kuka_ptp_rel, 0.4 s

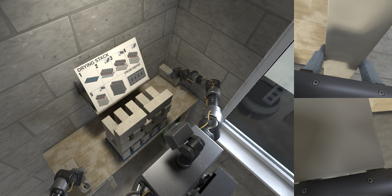R joints 62 64 -89 56 -6 6 80, 684 -668 821, 83 -4 -56, -5 99 -14, 60. L joints 94 66 -120 123 -52 -29 138, 466 398 815, 37 -1 -93, 2 100 0, 60. Torso joints 694. Base. Camera 28 297 2068, 38 -41 -83, -67 -74 5

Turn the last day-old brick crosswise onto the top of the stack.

R: PTP_REL {A1 7.94, A2 10.80, A3 2.45, A4 16.49, A5 -11.79, A6 7.36, A7 -4.06}
R: GRIP(50.0)
L: PTP_REL {A1 13.08, A2 -3.87, A3 4.61, A4 9.35, A5 -13.15, A6 10.45, A7 10.43}
L: GRIP(50.0)
SET_torso({t1 -1.2})
